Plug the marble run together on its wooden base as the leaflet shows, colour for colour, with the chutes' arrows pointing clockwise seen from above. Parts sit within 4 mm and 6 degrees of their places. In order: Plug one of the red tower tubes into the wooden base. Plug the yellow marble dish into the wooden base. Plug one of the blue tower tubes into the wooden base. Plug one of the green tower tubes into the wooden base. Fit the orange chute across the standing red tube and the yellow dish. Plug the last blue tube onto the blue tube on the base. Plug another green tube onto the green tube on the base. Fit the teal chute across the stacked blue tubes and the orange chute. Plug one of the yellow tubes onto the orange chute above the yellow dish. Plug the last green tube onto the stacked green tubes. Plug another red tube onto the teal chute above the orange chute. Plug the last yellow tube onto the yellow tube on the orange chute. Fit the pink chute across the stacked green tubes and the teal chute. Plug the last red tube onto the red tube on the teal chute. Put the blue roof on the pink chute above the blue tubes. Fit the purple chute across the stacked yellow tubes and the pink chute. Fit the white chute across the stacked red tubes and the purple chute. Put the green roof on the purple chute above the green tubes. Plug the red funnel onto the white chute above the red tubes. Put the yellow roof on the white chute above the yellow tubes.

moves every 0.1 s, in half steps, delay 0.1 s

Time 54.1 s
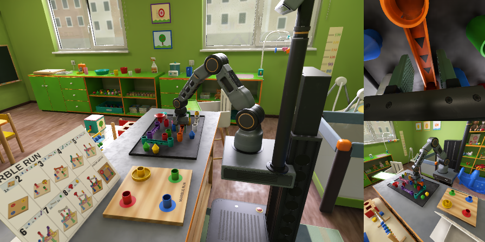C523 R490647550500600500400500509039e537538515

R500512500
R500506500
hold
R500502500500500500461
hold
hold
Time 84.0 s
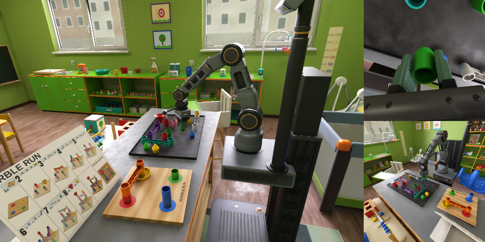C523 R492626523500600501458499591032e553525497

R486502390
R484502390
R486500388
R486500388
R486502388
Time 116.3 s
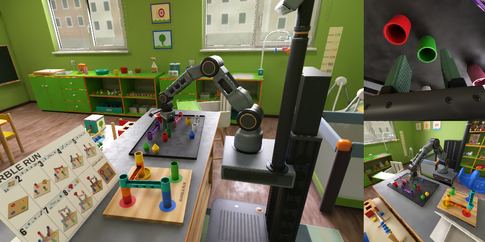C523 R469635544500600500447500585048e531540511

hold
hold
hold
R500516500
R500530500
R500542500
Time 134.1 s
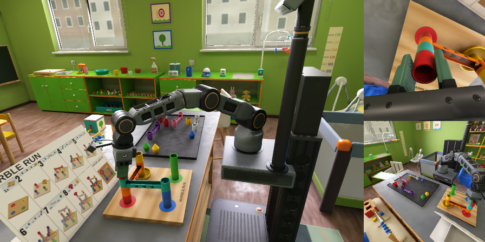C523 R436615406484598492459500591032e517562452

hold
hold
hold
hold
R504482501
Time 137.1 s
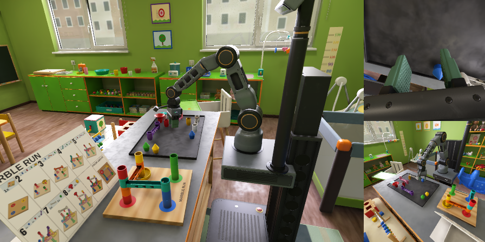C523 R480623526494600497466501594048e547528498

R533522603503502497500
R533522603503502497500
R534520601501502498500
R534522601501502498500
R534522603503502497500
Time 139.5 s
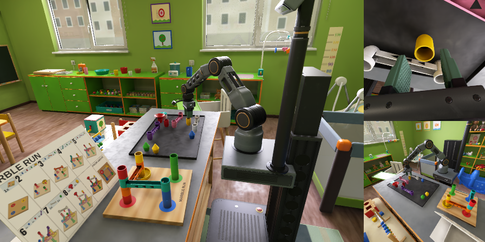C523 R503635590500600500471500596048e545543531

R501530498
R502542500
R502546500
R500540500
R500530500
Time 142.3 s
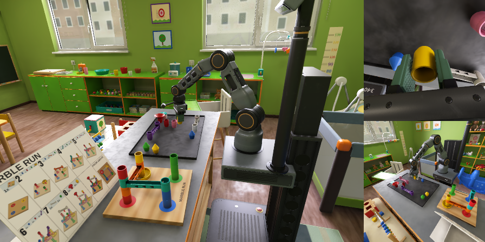C523 R487627552500600501471499596033e544532510

R459482403
R459482403
R459482403
R459482403
R459482403
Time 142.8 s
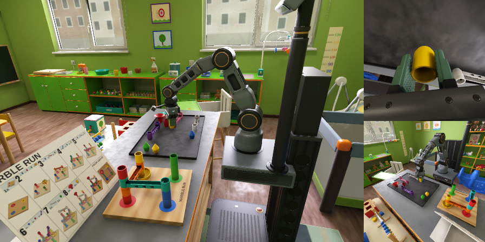C523 R477622528500600501471499596033e543529499

R459482403
R459482403
R459482403
R459482403
R459482403
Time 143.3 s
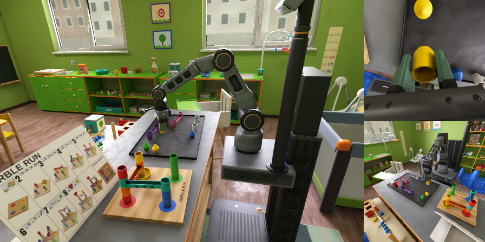C523 R465616499500600501471499596033e540530490

R459482403
R461482405
R461484405
R461484403
R461488405
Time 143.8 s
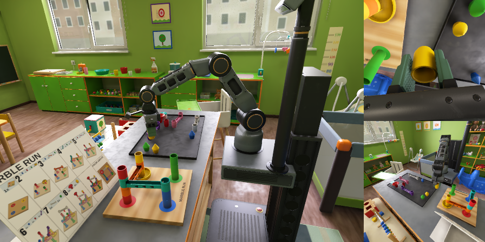C523 R454610472500600501471499596033e533534481

R463490410
R468496424
R473502437
R483512457498500500500
R490516478
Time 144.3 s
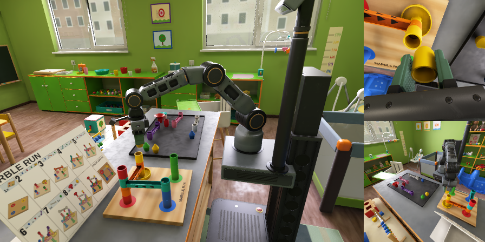C523 R446608451500600501471499596033e524543471

R496512491
hold
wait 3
R500502502
hold
R499502502
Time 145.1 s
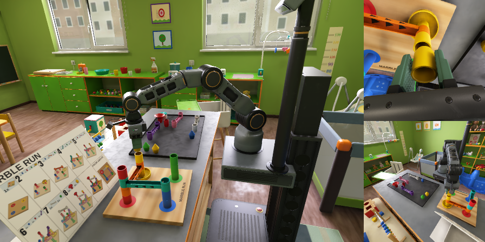C523 R444610446500600500471500596033e523545470

hold
hold
hold
R503506495
R504512493
R503514495
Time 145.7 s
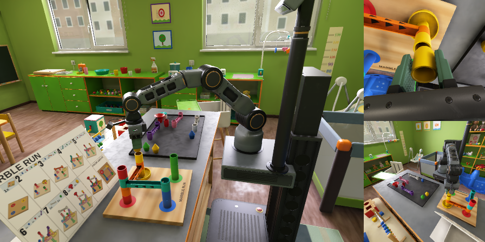C523 R444610446500600500471500596033e523545470

R501514498
R500516500
R500516500
R500518502
R500518500
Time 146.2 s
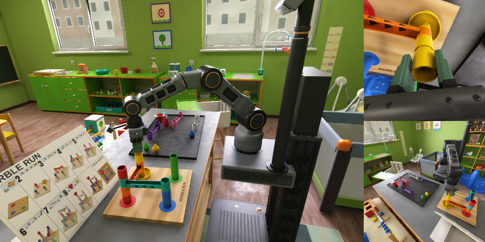C523 R444614445500600500471500596033e522545469

R500512500
R500506500
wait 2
R500502500500500500515
R500500500
hold
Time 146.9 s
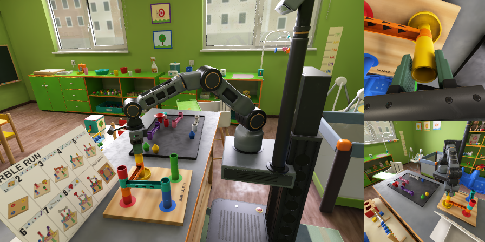C523 R444616445500600500471500596033e522546469

hold
hold
hold
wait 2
R500482502500500500491
R501460504
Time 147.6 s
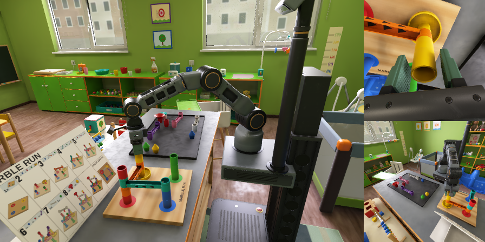C523 R444615445500600500471500596048e522546469

R503440514500498500500
R508432531500494500500
R516450562500488500500
R523480589500484500500
R524504601500482500500
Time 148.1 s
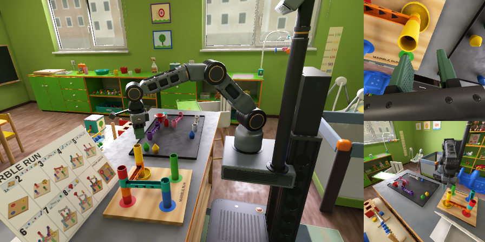C523 R446601455499600500465500594039e527540473

R524514601500480500500
R526522601502480500500
R526526601502482500500
R526526601500482500500
R523526599500482500500
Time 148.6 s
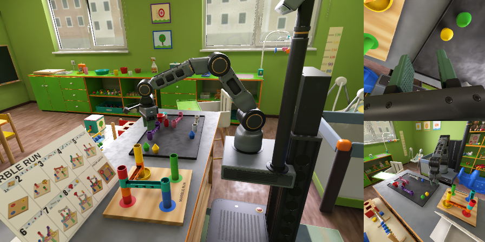C523 R453605483500600500448500586039e534534484

R523528599502482500500
R525526599502480500500
R525526599502480500500
R525526599500482500500
R525528599500482500500
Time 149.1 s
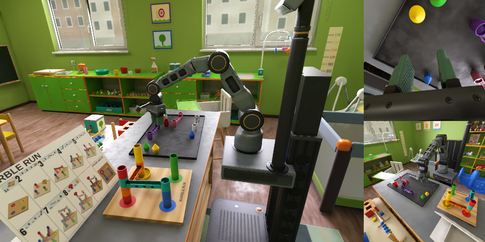C523 R460612510500600500434500575039e536532494

R526528601502482500500
R526528601502482500500
R523528599500482500500
R523528599500480500500
R525528599502480500500
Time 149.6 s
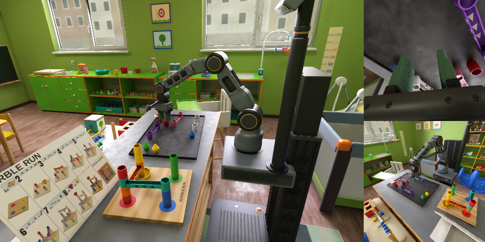C523 R467619538500600499422501562039e536535504

R525526599502482501500
R525526597502482501500
R525528597502482500500
R523528599500482500500
R523528599500482500500
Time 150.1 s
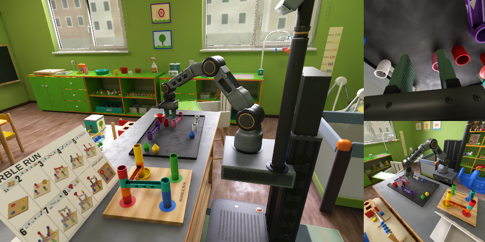C523 R474626565500600500412500547039e534541517

R525528599502480500500
R524526595502482500500
R523524591500484502500
R520522578500486502500
R516520564502488500500
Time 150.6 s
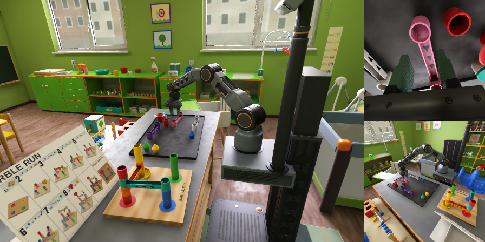C523 R480633591500600499405500531039e533553532

R512514547502492500500
R507510529
R503506514
hold
R500502500
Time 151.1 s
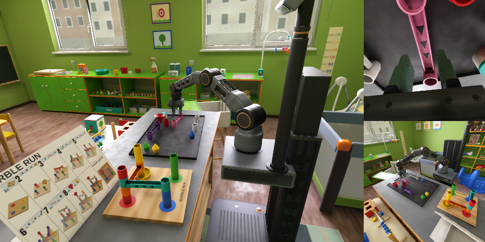C523 R482635600500600500404500527039e533560539

hold
R500504500
R500512500
R500522500
R500534500
R500544500
R500544500
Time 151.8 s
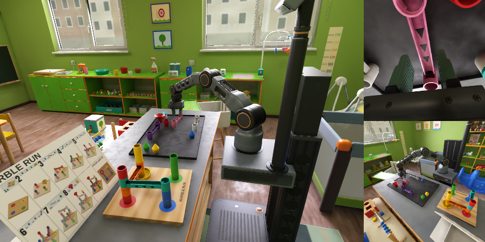C523 R482639600500600500404500527039e533562539

R500540500
R502530500
R502522500
R500512500
hold
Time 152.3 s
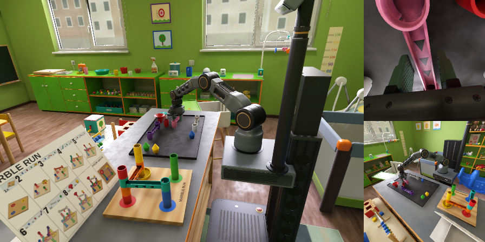C523 R483648600500600500404500527039e532565541

hold
R500502500500502500461
hold
hold
hold
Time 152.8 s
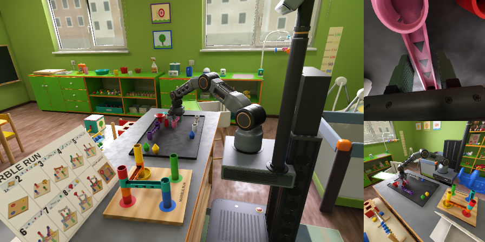C523 R483649600500600500404500528035e531566541

hold
hold
hold
hold
R500482500
R501460496500502500500
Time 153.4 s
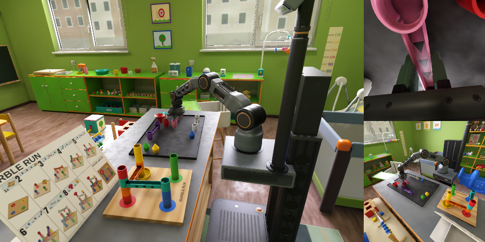C523 R483649600500600500404500528023e531566541

R502448467500514500500
R504450435500528500500
R504458412500538500500
R508468401498544499500
R509478397498546499500
